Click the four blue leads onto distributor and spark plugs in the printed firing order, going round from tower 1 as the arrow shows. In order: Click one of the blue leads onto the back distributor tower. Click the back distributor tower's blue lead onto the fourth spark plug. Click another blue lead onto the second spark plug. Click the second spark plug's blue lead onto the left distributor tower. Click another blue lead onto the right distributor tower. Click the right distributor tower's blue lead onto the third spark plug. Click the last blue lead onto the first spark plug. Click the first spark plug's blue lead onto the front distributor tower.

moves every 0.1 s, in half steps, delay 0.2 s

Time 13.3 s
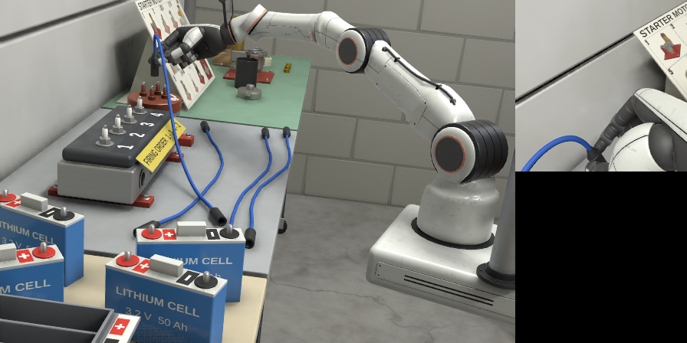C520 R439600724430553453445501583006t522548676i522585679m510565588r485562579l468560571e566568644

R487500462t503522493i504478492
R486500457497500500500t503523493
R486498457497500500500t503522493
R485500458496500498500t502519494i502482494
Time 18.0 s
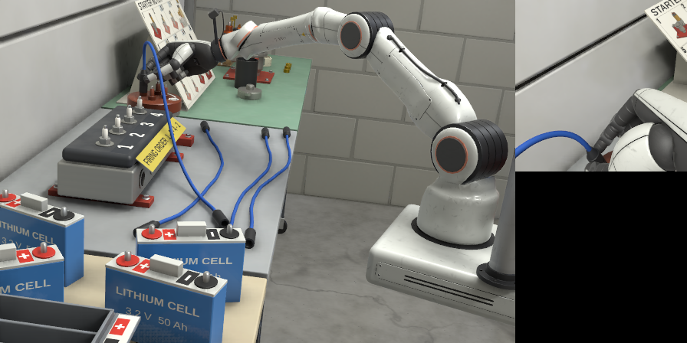C520 R434609711429552452445502584009t522546677i522586679m510565588r485561579l468560572e565558637

Rt500493499i499508499m500498506r500498505l501498505
Rt499490500i499509500m499500506
Rt500493500m499499506r500497510l501497508
Rt499497500i500503500m500496507r500499506l500499505
Rm500497507r500501505l500500504
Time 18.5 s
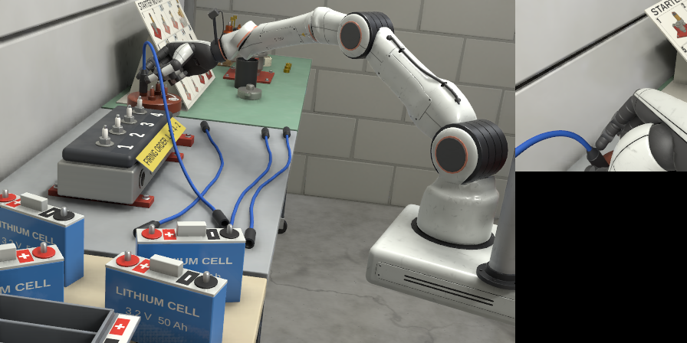C520 R434609711429552452445502584018t522539676i521594678m509563593r486560583l469558576e565558637

Rm500499506r500500503l501500502
Rm500500503r500500503l501500502
Ri500499500m500500503l501500502
R511490504m500501503r500499502l500500502
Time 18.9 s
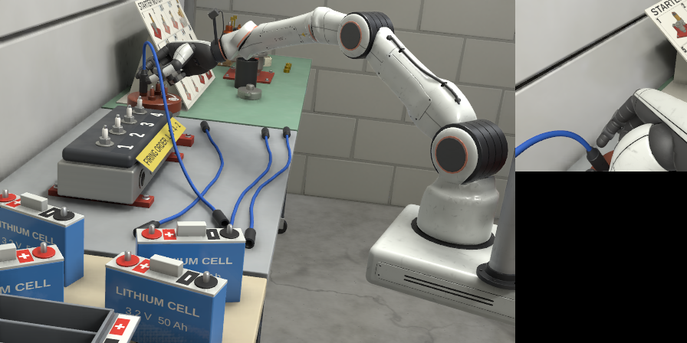C520 R434609711429552452445502584021t521536676i521597678m509560600r486559590l469557581e565558637

R527476514
R551460518503498500500m499501502r500499501l501499501
R574452515504494499500l501499501
R587452497509490498500
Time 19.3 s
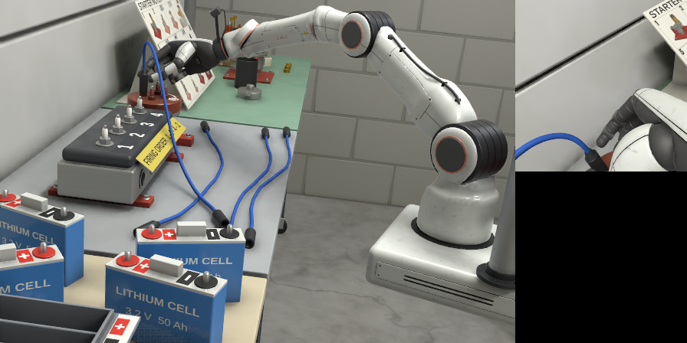C520 R436607713429552452445502584021t521536676i521597678m509561604r486558593l469556584e566557637

R590460472516484498500
R579468442520478497500
R563478419521474494500
R550488406520472489500
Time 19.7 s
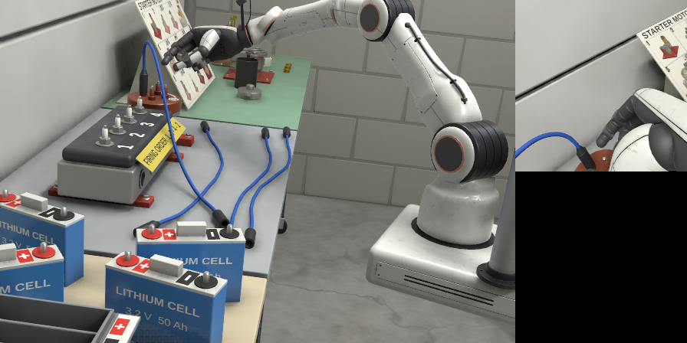C520 R454598713432556452440496580022t521536676i522597678m509561605r486557594l470555585e576545634

R541494398518468488500
R533498394517468489500
R528502394517468489500
R526504392516468488500
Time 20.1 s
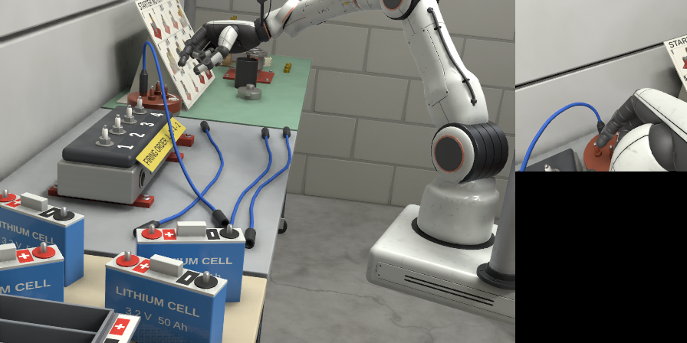C520 R466595694444567450426488567022t521536676i522597678m509561605r486557594l470555585e583533624

R525508390516468488500
R524510392514468489500
R524512392514466489500
R522514393513468490500
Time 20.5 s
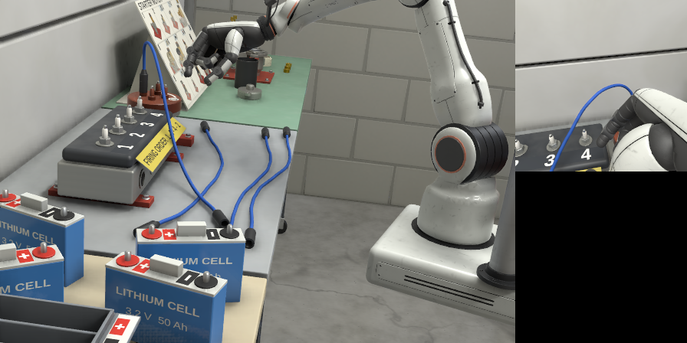C520 R472597672460577450413487548021t521536676i522597678m509561605r486557594l470555585e588525613

R521516391513468490500
R520516390513468490500
R518518391511466491500i500499500
R516522392511466491500
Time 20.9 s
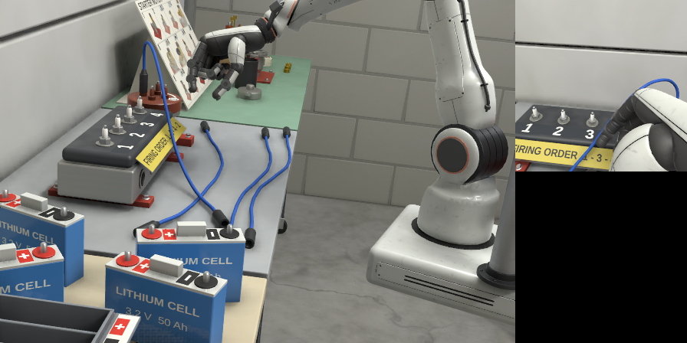C520 R478600650477584451404489527021t521536676i522597678m509561605r486557594l470555585e591520603

R516524392511468491500
R516528392511470494500
R516532395511470494500
R517538397509470495500
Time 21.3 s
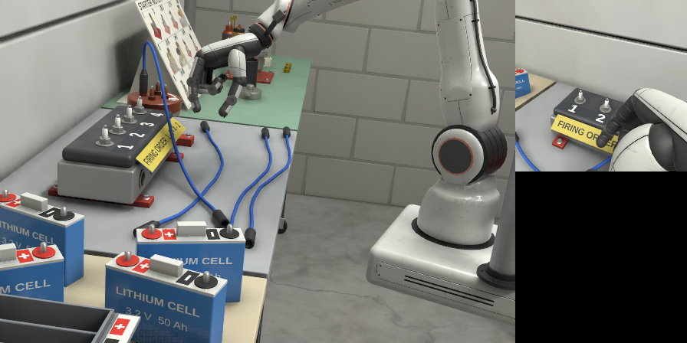C520 R482605627493590456400494503021t521536676i522597678m508561605r486557594l470555585e594517595

R516544398509470495500
R515552406509474498500
R514562409509476498500
R514572422507480499500
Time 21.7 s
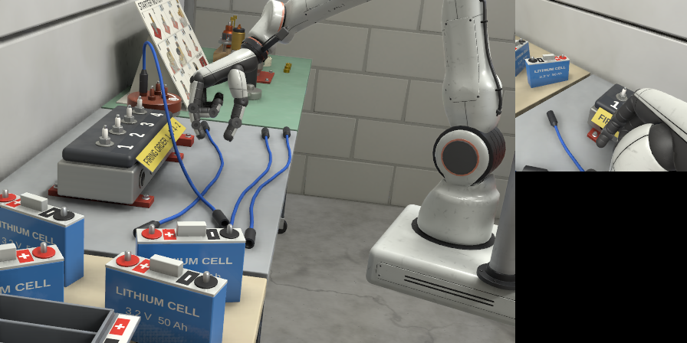C520 R486614606505593464402498481021t521536676i522596678m508561605r486557594l470555585e595516589

R513582433506484501500m499501501
R511580456503490500500
R507566477
R504542492i501500500
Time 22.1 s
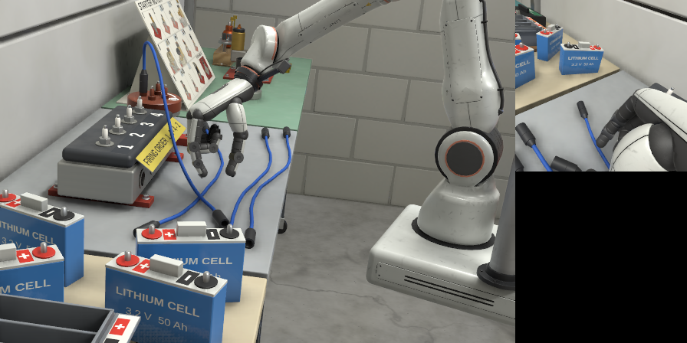C520 R489629589511595471406500466021t521536676i522596678m508561605r486557594l470555585e593516587

R503518498500500503500
Rm499500500
hold
R501498502500500500500
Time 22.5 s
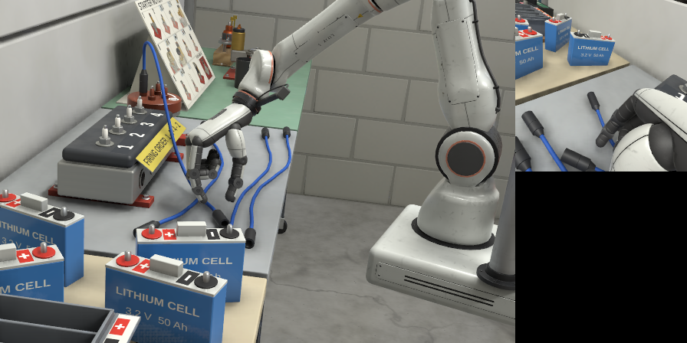C520 R490640586511595472407500464022t521536676i523597678m508562606r486557594l470555585e588518588

hold
hold
R503498500i500499500
hold
